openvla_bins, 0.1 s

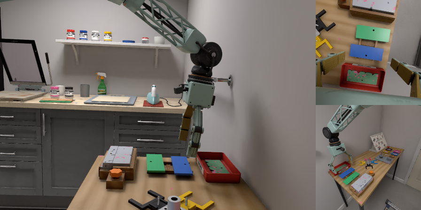R 104 155 917, -18 97 14, -5 -15 99, 173. Base. Camera 368, 4 -99 -15

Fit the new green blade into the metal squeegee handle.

118 129 129 128 126 140 251 128 128 128
